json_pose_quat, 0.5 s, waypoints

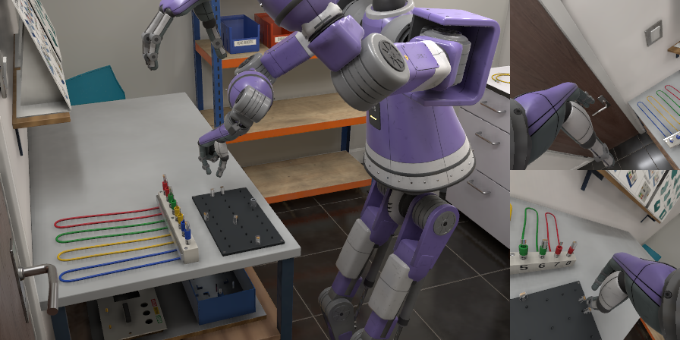R 389 -180 76, 1 0 -100, 65 -76 1, 6, tips 15 32 124, 15 62 125, 6 43 74, -10 41 66. L 536 209 496, 0 0 -100, -100 0 0, 96, tips 15 12 123, 21 -106 124, 4 -106 125, -13 -107 122. Base. Camera 765 1156 773, -31 -84 -45, -94 35 -1
{"right": {"position": [0.389, -0.180, 0.076], "rotation": [0.001, 0.939, 0.345, 0.007], "gripper": 0.006, "thumb": [0.015, 0.032, 0.124], "index": [0.015, 0.062, 0.125], "middle": [0.006, 0.043, 0.074], "ring": [-0.010, 0.041, 0.066]}, "left": {"position": [0.536, 0.209, 0.496], "rotation": [0.001, 0.707, -0.707, 0.001], "gripper": 0.096, "thumb": [0.015, 0.012, 0.123], "index": [0.021, -0.106, 0.124], "middle": [0.004, -0.106, 0.125], "ring": [-0.013, -0.107, 0.122]}, "base": [0.000, 0.000, 0.000]}

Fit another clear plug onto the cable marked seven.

{"right": {"position": [0.363, -0.197, 0.068], "rotation": [-0.001, 0.995, 0.102, 0.001], "thumb": [0.015, 0.031, 0.124]}, "left": {"position": [0.536, 0.209, 0.497], "rotation": [0.001, 0.707, -0.707, 0.002]}}
